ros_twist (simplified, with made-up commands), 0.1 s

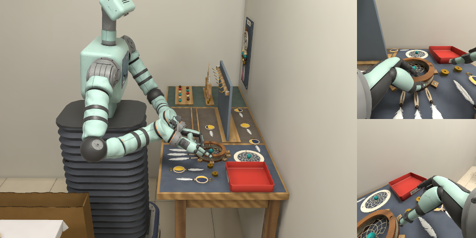R 444 -308 91, 70 40 -59, 50 -87 0, 60, tips 12 -11 103, 13 87 105, 5 37 63. L 429 -194 33, 23 -70 -67, -96 -26 -6, 6, tips 13 -26 104, 13 -51 105, 5 -38 53. Base. Camera 345 -1509 798, 0 91 -42, 100 0 0

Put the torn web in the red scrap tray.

right_twist: {linear: {x: 0.000, y: 0.000, z: 0.000}, angular: {x: 0.00, y: 0.00, z: 0.00}}
right_gripper: {position: 0.060}
right_thumb: {thumb_x: 0.000, thumb_y: 0.000, thumb_z: 0.000}
right_index: {index_x: 0.000, index_y: 0.000, index_z: 0.000}
right_middle: {middle_x: 0.000, middle_y: 0.000, middle_z: 0.000}
left_twist: {linear: {x: -0.005, y: -0.002, z: 0.029}, angular: {x: 0.00, y: 0.00, z: 0.00}}
left_gripper: {position: 0.000}
left_thumb: {thumb_x: 0.000, thumb_y: 0.000, thumb_z: 0.000}
left_index: {index_x: 0.000, index_y: 0.000, index_z: 0.000}
left_middle: {middle_x: 0.000, middle_y: 0.000, middle_z: 0.000}
cmd_vel: {linear: {x: 0.000, y: 0.000}, angular: {z: 0.00}}
